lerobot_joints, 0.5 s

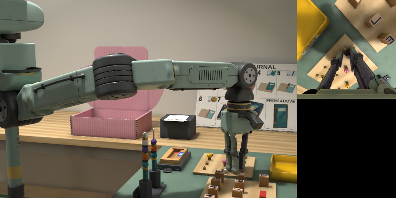R joints 24 107 -98 75 -72 87 95, 816 143 31, 0 0 -100, -72 -70 0, 20. Torso joints 567. Camera 898 -979 369, -28 95 -14, 96 29 0
{"j1.pos": 23.8, "j2.pos": 106.6, "j3.pos": -97.8, "j4.pos": 74.8, "j5.pos": -72.0, "j6.pos": 87.3, "j7.pos": 95.3, "grip.pos": 16, "t1.pos": 567.0}

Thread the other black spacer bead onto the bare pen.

{"j1.pos": 23.8, "j2.pos": 106.3, "j3.pos": -98.1, "j4.pos": 75.0, "j5.pos": -72.2, "j6.pos": 86.9, "j7.pos": 95.4, "grip.pos": 16, "t1.pos": 567.0}
